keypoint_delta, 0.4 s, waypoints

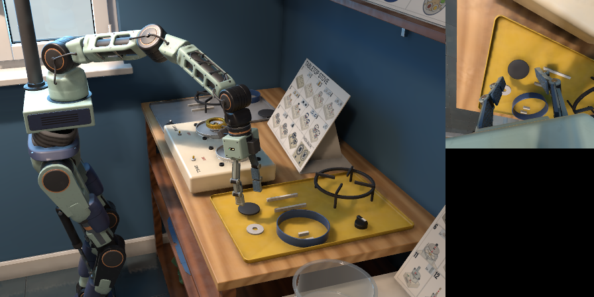R 67 770 1279, 14 99 -10, 58 0 81, 79. Base. Camera 1667, 0 44 90, 100 1 0

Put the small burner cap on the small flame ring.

R499538499501500499501501499 B500500500
